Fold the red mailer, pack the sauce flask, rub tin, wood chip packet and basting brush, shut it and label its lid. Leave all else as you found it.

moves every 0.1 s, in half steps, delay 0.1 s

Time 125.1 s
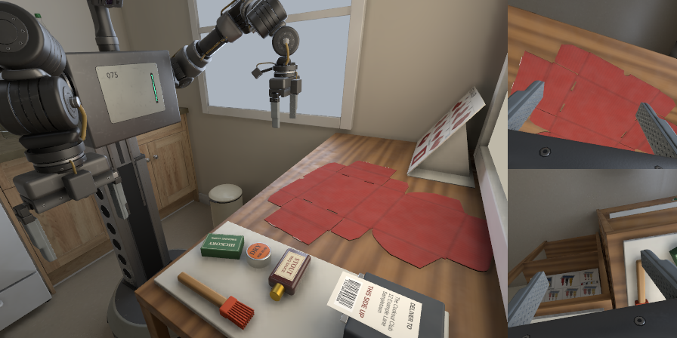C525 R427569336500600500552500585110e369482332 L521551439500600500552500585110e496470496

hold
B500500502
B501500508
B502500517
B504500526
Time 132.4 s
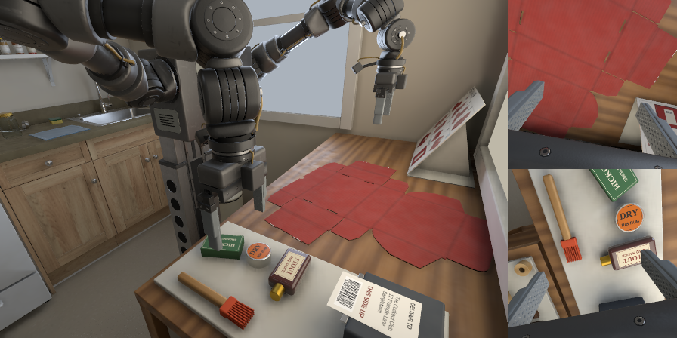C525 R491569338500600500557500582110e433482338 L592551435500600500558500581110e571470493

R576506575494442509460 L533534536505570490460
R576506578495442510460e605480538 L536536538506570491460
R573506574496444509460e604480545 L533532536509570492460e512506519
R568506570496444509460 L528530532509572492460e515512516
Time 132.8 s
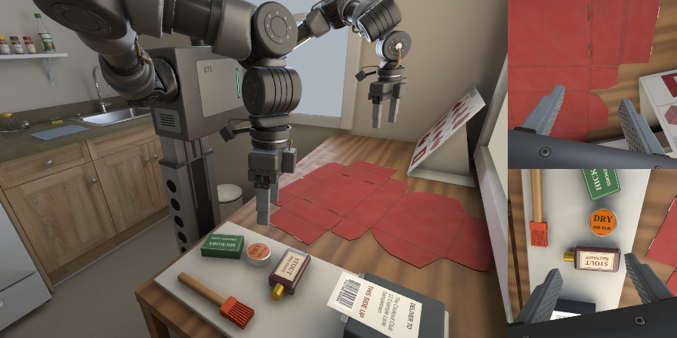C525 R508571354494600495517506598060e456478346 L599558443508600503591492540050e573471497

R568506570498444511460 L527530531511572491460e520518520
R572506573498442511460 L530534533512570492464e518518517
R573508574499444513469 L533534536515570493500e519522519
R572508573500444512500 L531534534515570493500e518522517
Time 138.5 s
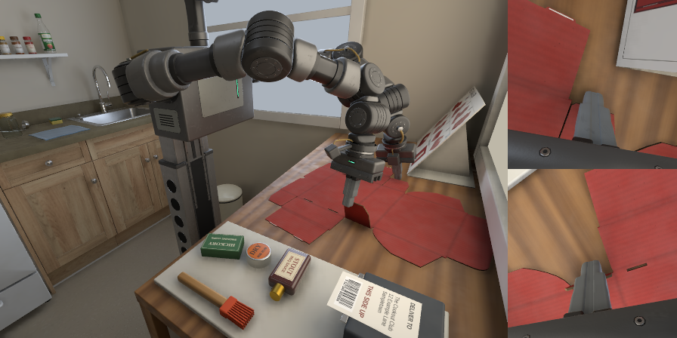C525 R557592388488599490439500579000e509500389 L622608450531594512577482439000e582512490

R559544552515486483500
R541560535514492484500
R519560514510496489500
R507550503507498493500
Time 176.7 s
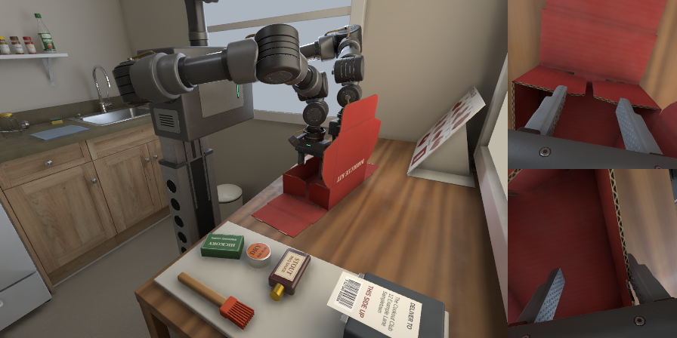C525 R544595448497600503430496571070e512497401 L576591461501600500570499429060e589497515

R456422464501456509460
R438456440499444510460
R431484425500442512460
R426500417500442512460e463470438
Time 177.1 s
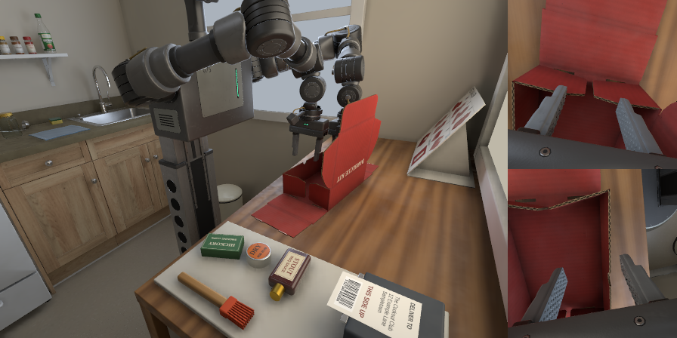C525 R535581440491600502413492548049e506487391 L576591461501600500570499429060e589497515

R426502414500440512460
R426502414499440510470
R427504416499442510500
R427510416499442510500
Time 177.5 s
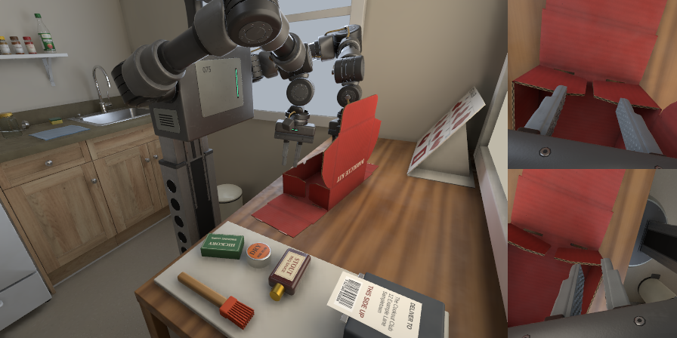C525 R520581423485599497401485509008e498482379 L576591461501600500570499429060e589497515

R428518418500442512500
R430528419500442512500e468500457
R430536424499442510500
R432546427499442510500
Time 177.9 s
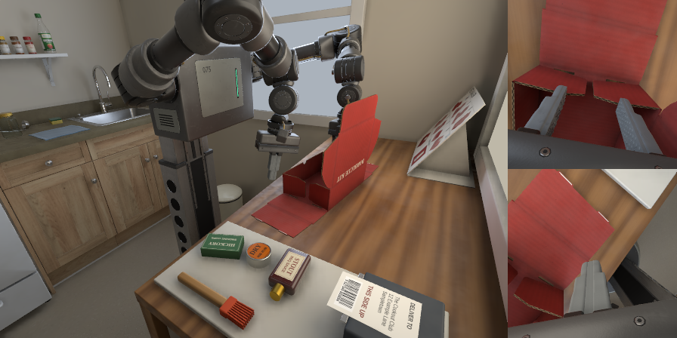C525 R505585406481598490407479470000e491482370 L576591461501600500570499429060e589497515

R439558434499442510500
R461578454499446510500
R483592477498454508500
R498580494499472506500
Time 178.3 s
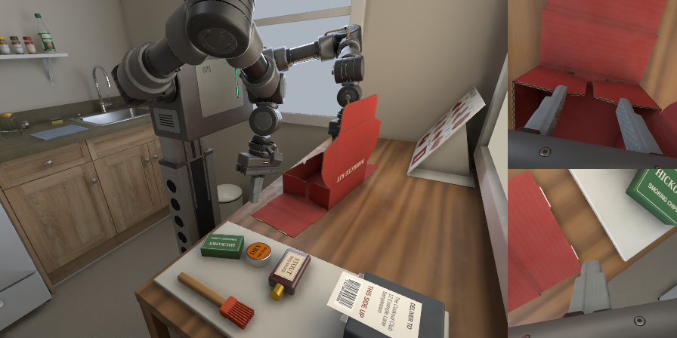C525 R494598395480596482427474437000e492494365 L576591461501600500570499429060e589497515

R504552500
R506528501
R504518502
R504510502
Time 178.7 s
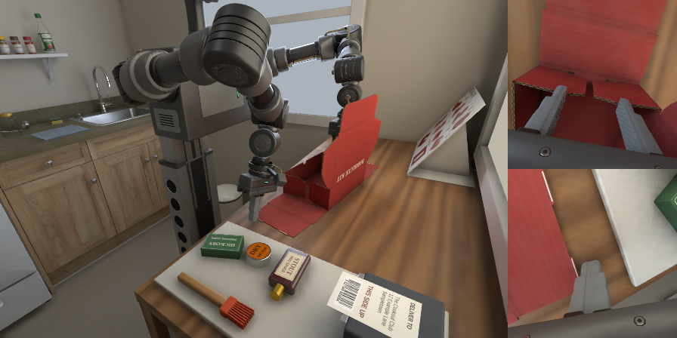C525 R494608395480596480432472432000e494501366 L576591461501600500570499429060e589497515

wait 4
R503502498
hold
hold
R512504500500498500500
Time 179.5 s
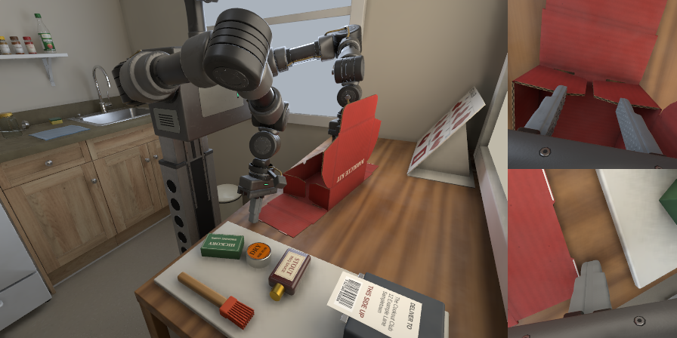C525 R494609395480596480432472432000e495501366 L576591461501600500570499429060e589497515

R518504503e508494509
R520504506
R518502505
R510500505
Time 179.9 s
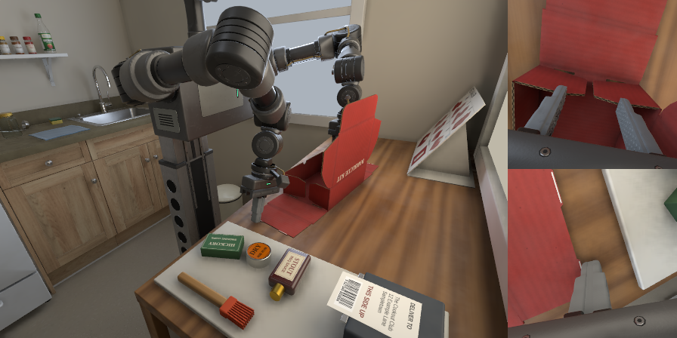C525 R496609396480596480433472431000e496500368 L576591461501600500570499429060e589497515

R509494504
R507488503
R508480505
R509474506502500496500
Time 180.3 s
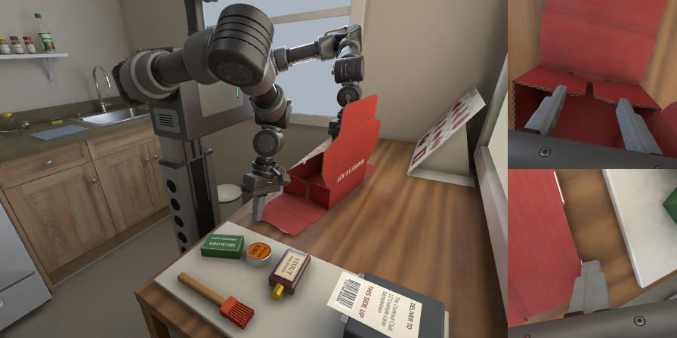C525 R497607396480596480433472431000e496499368 L576591461501600500570499429060e589497515

R512466507507500493500
R513458509515500486500
R516450514522500479500
R521446518526500474500
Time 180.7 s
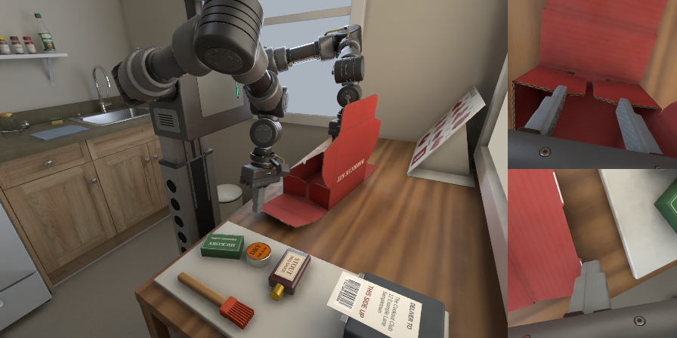C525 R498599397488599488431483429000e488492362 L576591461501600500570499429060e589497515

R525444520529500472500
R529444527531500471500
R533448529531500471500
R536452534531500471500e426498455
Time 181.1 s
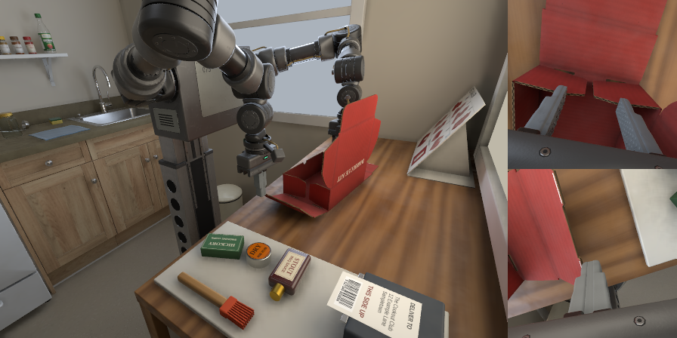C525 R502588401507599507431510429000e472487351 L576591461501600500570499429060e589497515

R540456536531500471500e432506460
R543462541531500471500
R542472540528500473520
R533490529519500481500
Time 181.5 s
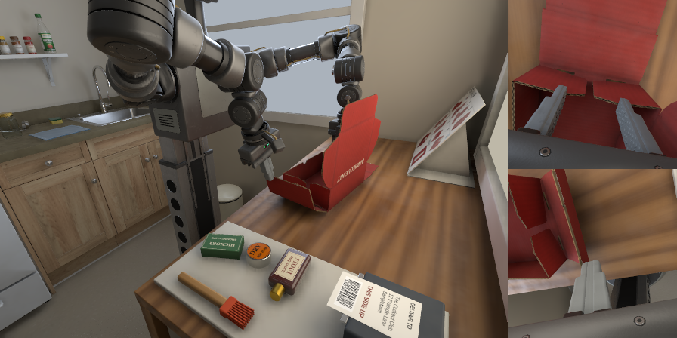C525 R509580408524594525435535433000e463488345 L576591461501600500570499429060e589497515

R520506516509500492540
R511518510502500499534
R510522508500500500540
R510524508500500500530
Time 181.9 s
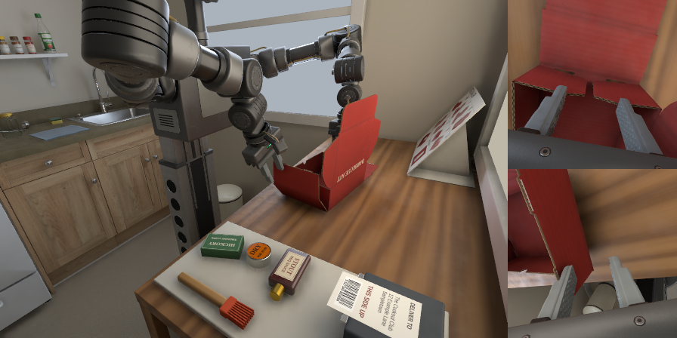C525 R512582412530591530437542435055e462494343 L576591461501600500570499429060e589497515

R513520509500500500537
R515518512
R517514515
R521510518
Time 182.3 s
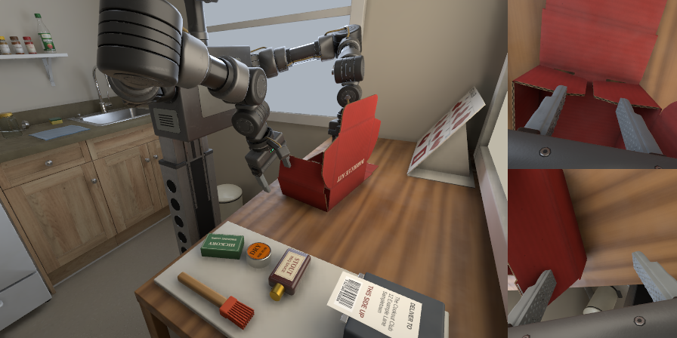C525 R514585414530590531437543435092e465497344 L576591461501600500570499429060e589497515

R524506523
R532506532
R541510538499500503496e556496536
R543516541 Le501504497
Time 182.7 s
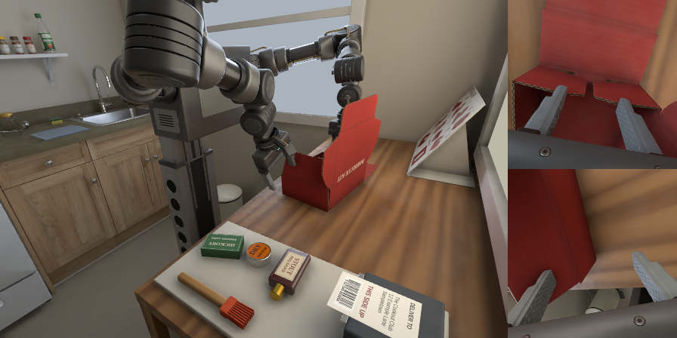C525 R519586419530590531437543435092e471498347 L576591461501600500570499429060e589497515

R541522538500500500483
R537520536
R533516529500500500488
R532510527
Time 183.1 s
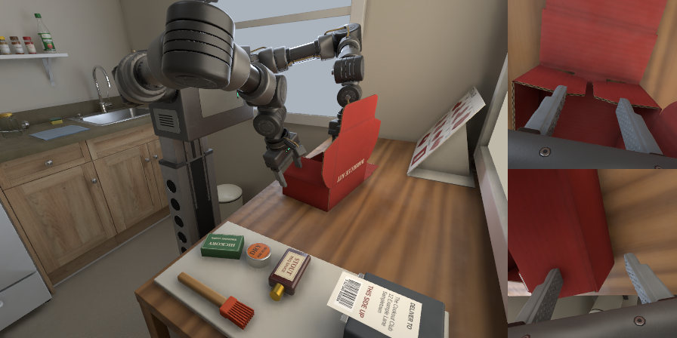C525 R526589426530590531437543435067e481499353 L576591461501600500570500429060e588496514

R527510523
R518508517
hold
hold
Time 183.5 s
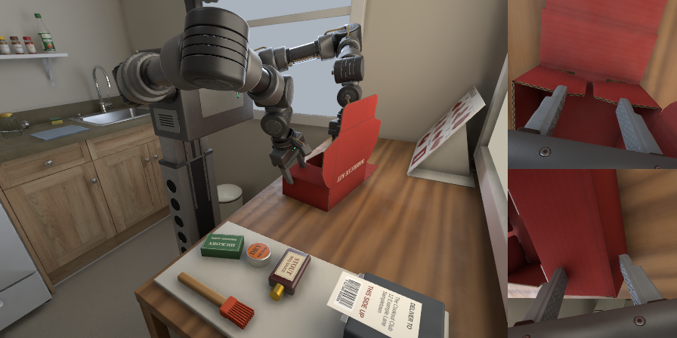C525 R530590430530591530437542435062e486501358 L576591461500600500570499429060e588496514

hold
R503512501489500512496
R503520501476500522492
R504524500471500528500
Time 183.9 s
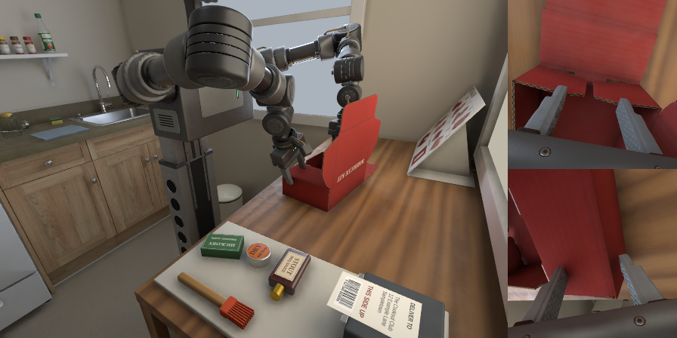C525 R530592430523594524434534432055e491499363 L576591461501600500570500429060e588496515

R503526498469500529493
R498532494472500530500e559484588
R500538496472500527494
R498546494480500520500
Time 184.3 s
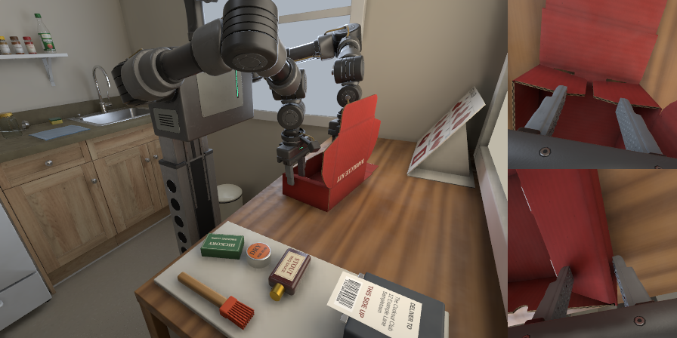C525 R529597429504600505430507428042e503495380 L576591461501600500570499429060e588496514

R498546494489500509495
R496546493
R497546495500500500500
R500530496
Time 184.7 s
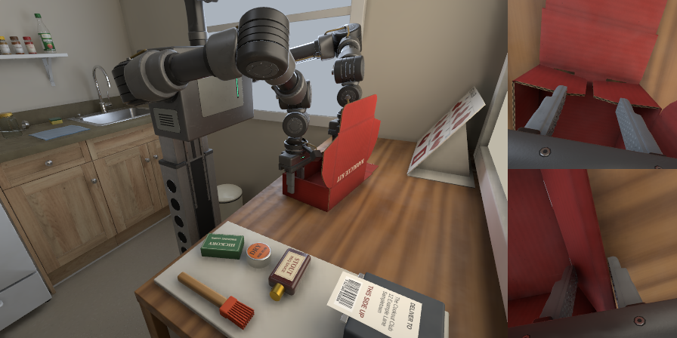C525 R528605428500600500430500428037e506501383 L576591461500600500570499429060e588496515

R501514497498500501469
R501504497
R498504497
R497504495
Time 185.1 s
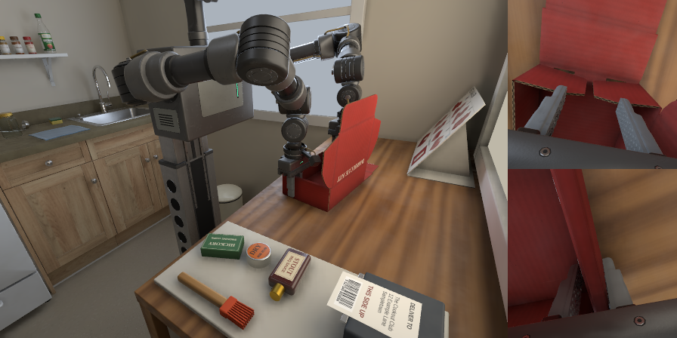C525 R527607427501600500430500428017e506502383 L576591461501600500570499429060e588496514

R498506497
R500506496
R498506494
R497508492
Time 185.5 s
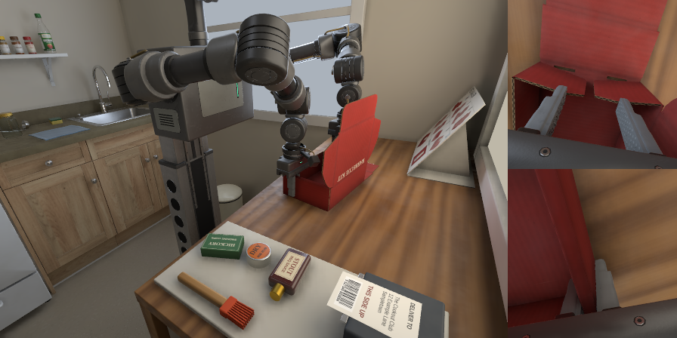C525 R527607427500600500430500428009e505502382 L576591461500600499570499429060e588496514

hold
R496514493
R496520493
R496526493
R497530492
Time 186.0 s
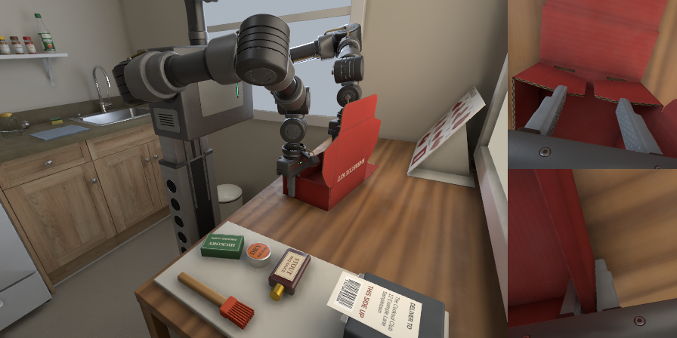C525 R527607427501600500430500428010e505502382 L576591461500600499570499429060e588496514

R497528492499500503504
hold
hold
hold
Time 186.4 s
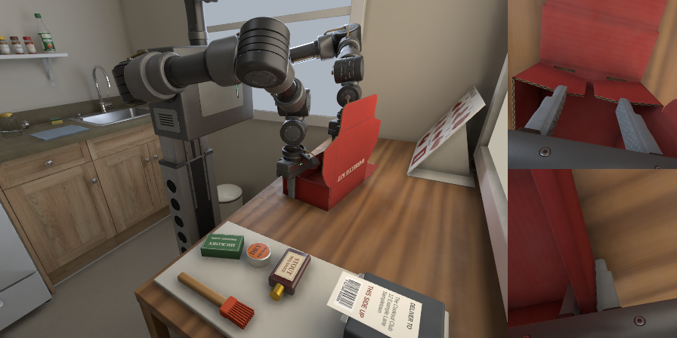C525 R527608427500600500430500428009e506503382 L576591461500600499570499429060e588496514

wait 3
R496506493 L502498503
R496492493 L504476507503506501500
R497486492 L513452527506530501500
R500482496 L517440553510556501460
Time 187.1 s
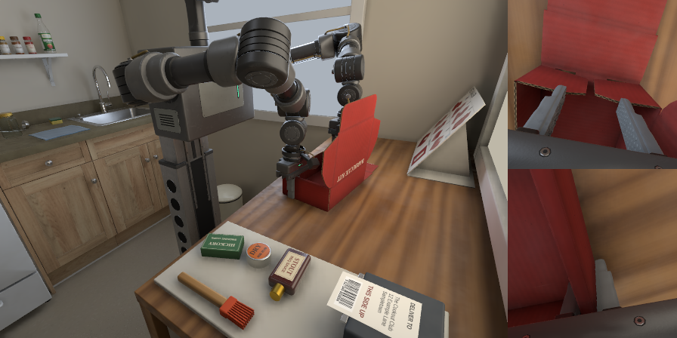C525 R527608426499600500431499428009e505502381 L577589462500600501568501427061e588493517

R496488486501498497500 L516458573514570500460
R493494471501494497500 L511486576516570499460
R492498450502492499500 L512510568516568499460e497486518
R492500439500492500500e473488461 L516520554517568501473
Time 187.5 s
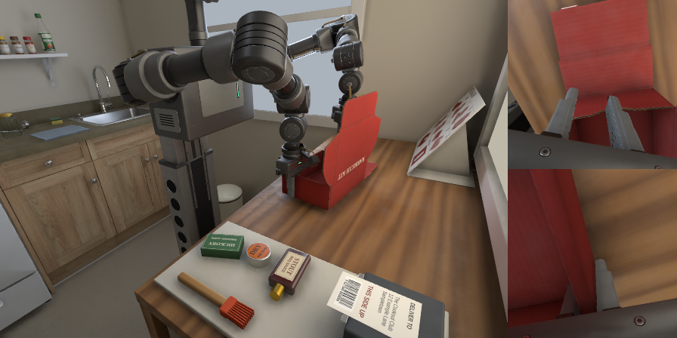C525 R526606422500600500432500426009e502500377 L580582476502600509528508404020e587487523

R491500434502490499500e468490457 L518528543517566501500
R489500434501490497500e466488458 L519536538515564502500
R490500435499490498500e465494456 L520548535514564500500
R492500439499490498500e468498461 L517558527514564500500
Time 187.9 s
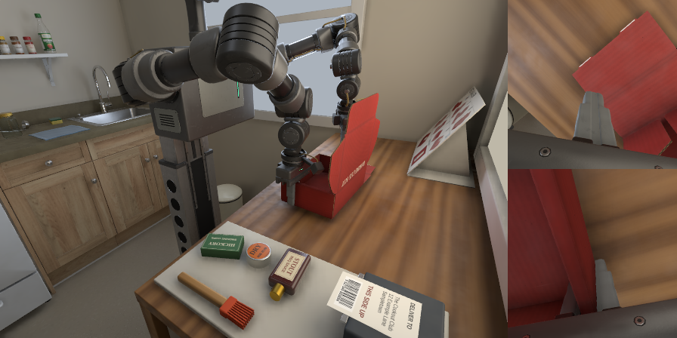C525 R524606409500600500437500422009e495498368 L584588484508598518484519403000e588489522

R493500445500492500500e471500466 L503576508515562502500
R494502454500494500500e476498473 L490588492513556501500
R496508472502496499500e487502487 L488578489508536502500
R499512491e497510495 L494552494503516501500
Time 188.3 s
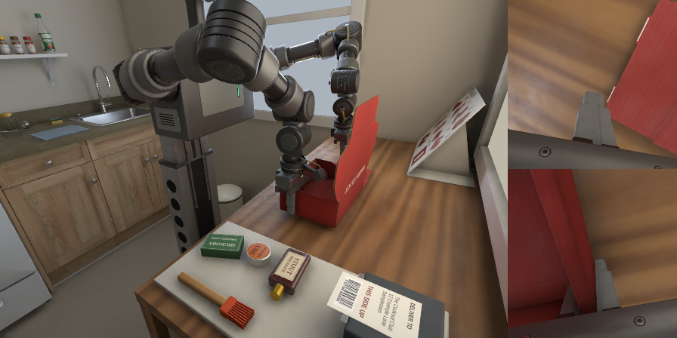C525 R522606399499600500442500419009e491498363 L584603486515596523447527420000e589499513

R499512503 L499530498
R500512504499500498500 L497518499
L497510499
hold
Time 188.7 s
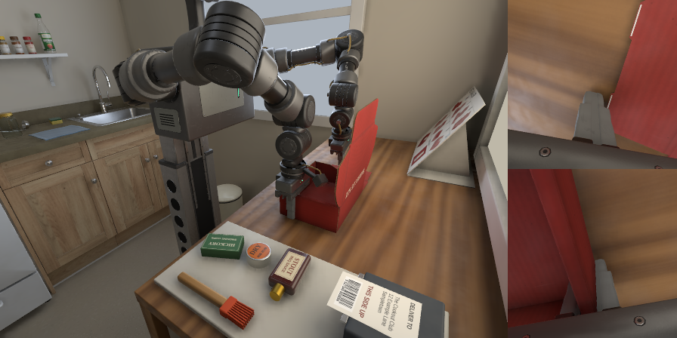C525 R523608399500600500442500418009e491500363 L583609485516596523444528422000e589502511

hold
hold
hold
L498506489
L496506483
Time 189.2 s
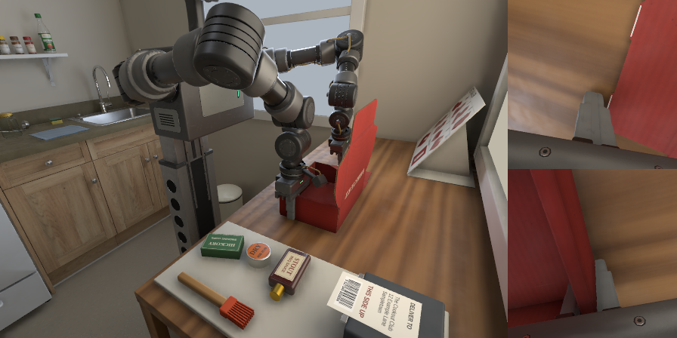C525 R522608399500600500442500418009e491500362 L583609485516596523445528422000e589502511

L496506479498502501500
L494506480
L495502484
L497496488
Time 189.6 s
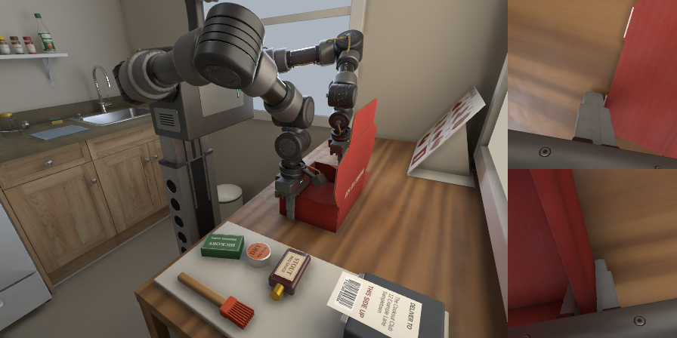C525 R522608399500600500442500418009e491500362 L583608484517596524444529422000e588502509

L497490492
L497480495
L495472496495500503500
L496464493492500505500
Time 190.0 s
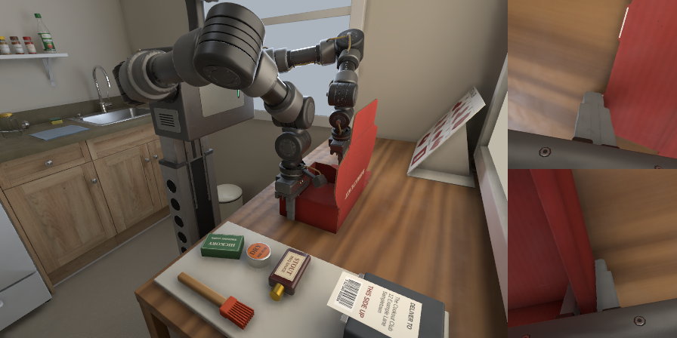C525 R522608398500600500442500418009e491500362 L583606482516596523444528422000e588500510

L494456490483500511500
L490448485476500518500
L485444481469498522500
L483442477467498523500
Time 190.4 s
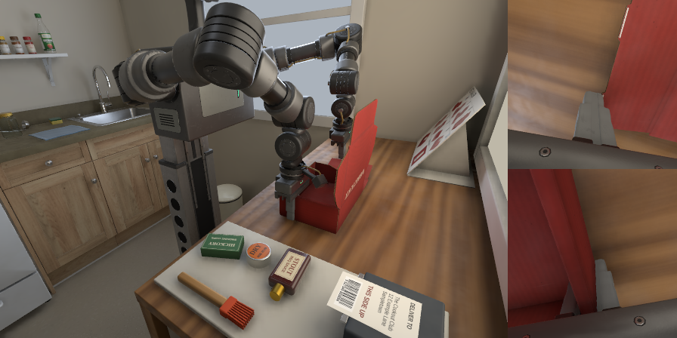C525 R522608398500600500442500418009e491500362 L582598481508599511442514420000e590494524

L480444472466500524500
L477446467466500524500
L474452462466500524500
L470456457466500524500
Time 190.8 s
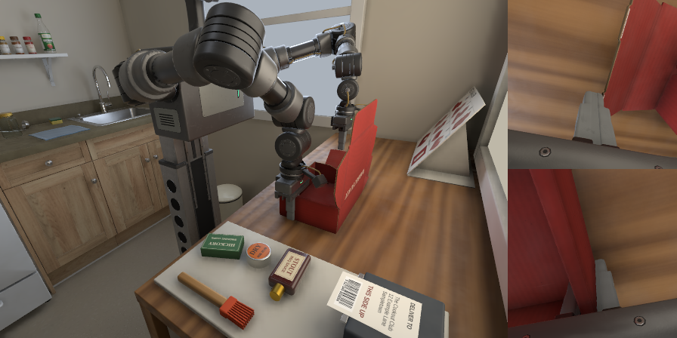C525 R522608398500600500442500418009e491500362 L577586475492599488443486419000e589493540

L467464455467500526500e497516552
L467472455468500525520e498520542
L477490467479500516500
L488506481490500506540
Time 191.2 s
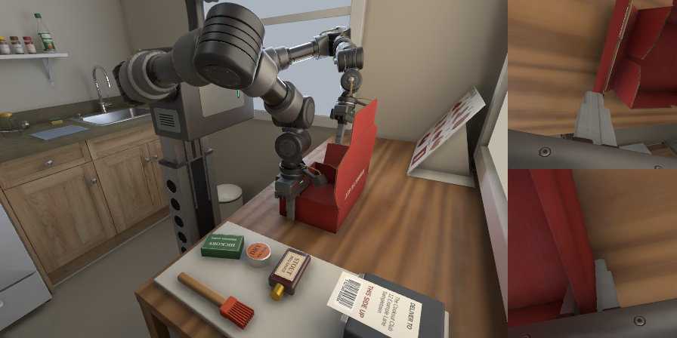C525 R522608398500600500442500418009e491500362 L571580467476592468447460425000e589496548

L494516490498500501540
L496520493500500500540
L495522492500500500540
L492522491500500500540
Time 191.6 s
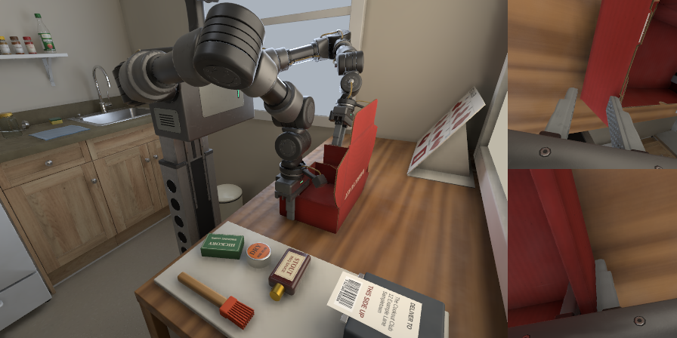C525 R522608398500600500442500418009e491500362 L570582465475591466447458426050e590499547

L489518486500500500534
L486512483
R500502500500500500500 L484506479
L481504474
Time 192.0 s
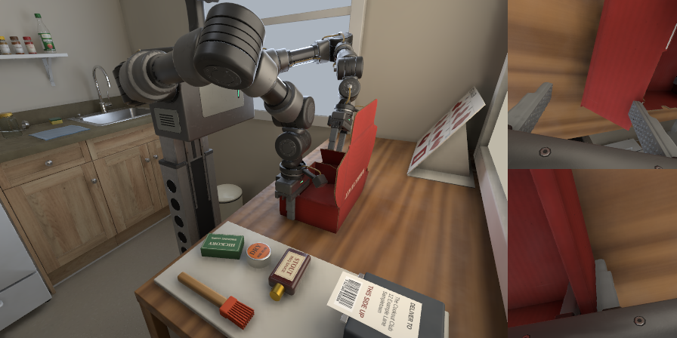C525 R522608398500600500442500418009e491500362 L568585462475591465447457426091e590500544

L475506464
L469508456500500500497
L465516453
L468520457500500500483e500508441
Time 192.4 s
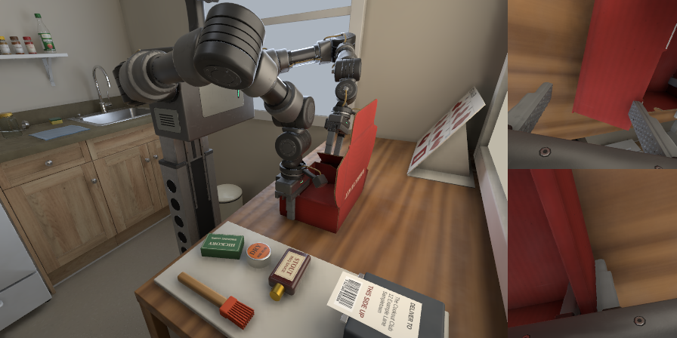C525 R522608398500600500442500418009e491500363 L563587454475590465448457426092e591502534

L472520463
L477512467500502500487
L478510469
L480508472
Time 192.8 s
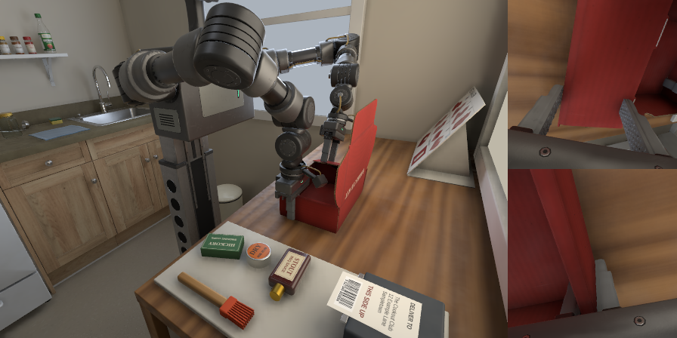C525 R522608398500600500443500418009e491500363 L558590448475590466448457426062e591503527

L486506483
L496504493
hold
hold
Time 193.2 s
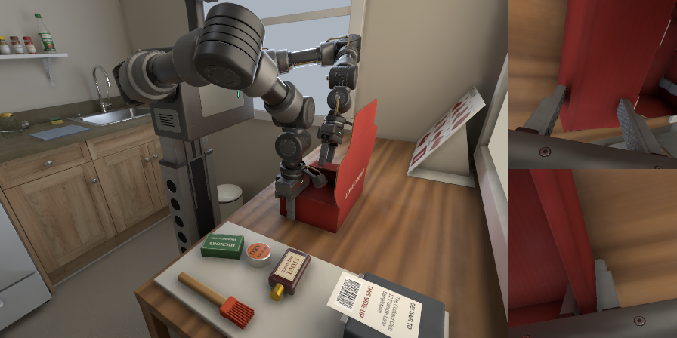C525 R522608398500600500443500418009e491500363 L555591444475591466447457427062e591504522

hold
L500508500513500491496
L500516500526500481492
L500522500533500477500
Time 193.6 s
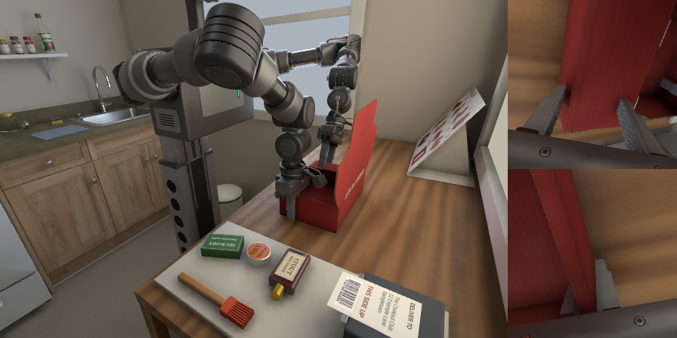C525 R522608398500600500443500418009e491500362 L555591444476592468447460426062e591503520

L500526500534500476493
L502532503534500476500
L503536505532500475494e457488395
L504538507523500483500
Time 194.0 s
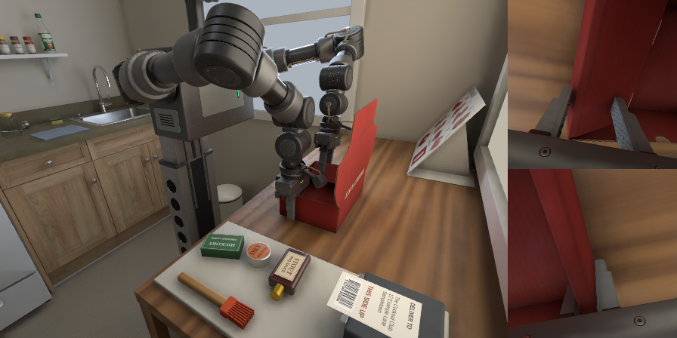C525 R522608398500600500442500418009e491500362 L556597445494600492442490419044e583498496

L503542505512500492495
L507546507505500497500
L504546507
L505530504
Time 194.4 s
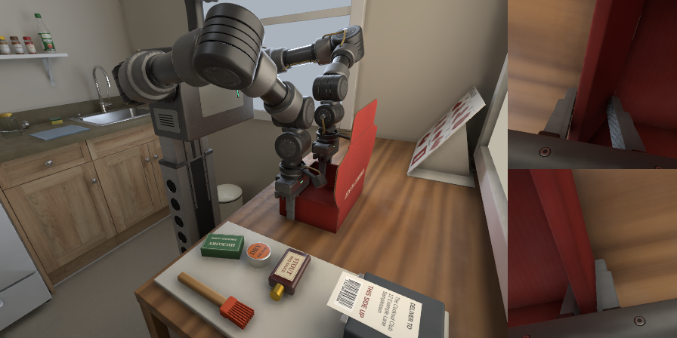C525 R522608398500600500442500418009e491500363 L556605446500600500442500419037e581502490

L501512502500500500470
L502502503
L503502505
L503504505
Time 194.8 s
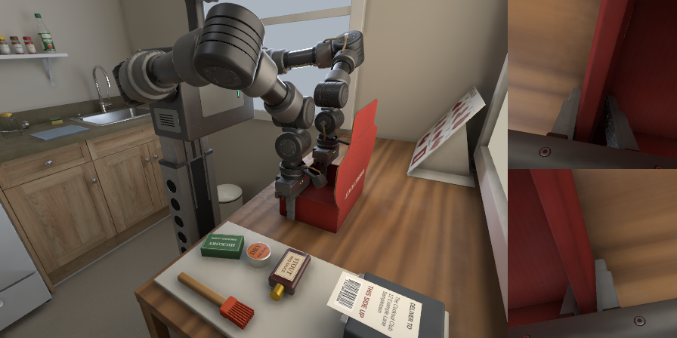C525 R522608398500600500442500418009e491500362 L557607447499600500442499419018e582503492

L501504502
L502504503
L503506505500500500497
L504506507
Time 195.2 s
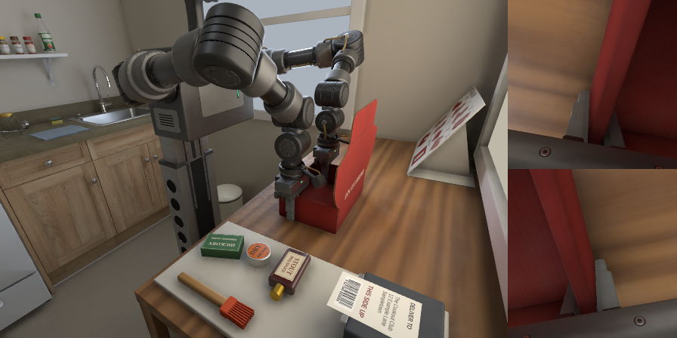C525 R522608398500600500442500418009e491500362 L558607448500600500442500419009e582503492

L506506506
L505512504500502500504
L504518502
L504524502
